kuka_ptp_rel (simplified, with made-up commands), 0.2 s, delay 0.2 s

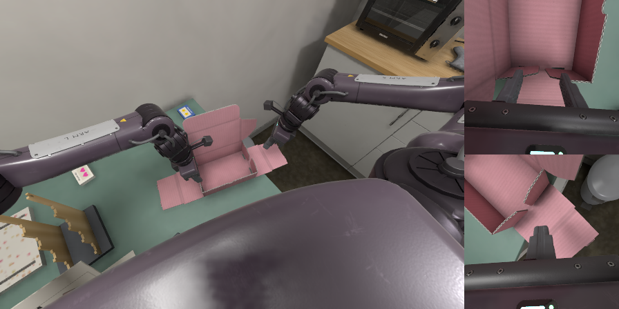R joints 69 83 -94 111 -52 5 73, 396 -312 922, 12 36 -93, 68 -71 -19, 0. L joints 79 14 -102 90 -66 -8 68, 417 -37 903, -2 -16 -99, -99 11 0, 55. Torso joints 820. Base. Head -26 60. Camera 111 -30 1514, 45 -22 -87, -43 -90 0

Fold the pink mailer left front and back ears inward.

R: PTP_REL {A1 -3.49, A2 1.84, A3 -2.04, A4 -4.24, A5 7.92, A6 4.94, A7 7.31}
R: GRIP(0.1)
L: PTP_REL {A1 -0.20, A2 0.21, A3 0.03, A4 0.26, A5 0.46, A6 -0.53, A7 0.33}
L: GRIP(56.6)
